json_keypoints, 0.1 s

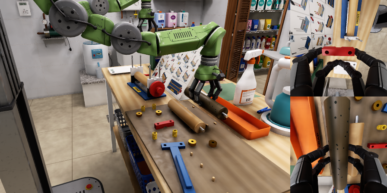R 633 -298 105, 0 0 -100, -100 5 0, 42, tips 18 -28 146, 18 30 146, -18 30 146, -18 -28 146. L 626 289 303, 0 0 -100, -100 -3 0, 74, tips 18 44 146, 18 -46 147, -18 -5 147, -18 5 147. Base. Camera 140 -877 443, 34 85 -40, 92 -38 -1
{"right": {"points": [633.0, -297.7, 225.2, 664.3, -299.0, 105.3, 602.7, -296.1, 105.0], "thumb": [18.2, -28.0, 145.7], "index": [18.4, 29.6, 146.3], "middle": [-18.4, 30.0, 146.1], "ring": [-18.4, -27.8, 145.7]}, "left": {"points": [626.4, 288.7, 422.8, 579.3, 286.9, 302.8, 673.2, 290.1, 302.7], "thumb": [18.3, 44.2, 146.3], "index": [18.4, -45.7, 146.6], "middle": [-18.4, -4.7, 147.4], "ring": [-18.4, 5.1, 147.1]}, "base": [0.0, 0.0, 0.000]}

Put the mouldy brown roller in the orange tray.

{"right": {"points": [631.5, -297.3, 228.2, 655.3, -298.2, 108.3, 608.7, -296.0, 108.1], "thumb": [18.3, 10.2, 126.6], "index": [18.4, -23.2, 114.6], "middle": [-18.4, -23.7, 114.4], "ring": [-18.4, 23.2, 115.7]}, "left": {"points": [624.5, 289.3, 423.8, 584.8, 287.5, 303.8, 664.0, 290.3, 303.7], "thumb": [18.3, 23.7, 143.4], "index": [18.4, -16.0, 141.9], "middle": [-18.4, 23.6, 130.8], "ring": [-18.4, -23.1, 130.7]}, "base": [10.7, -1.1, 0.000]}
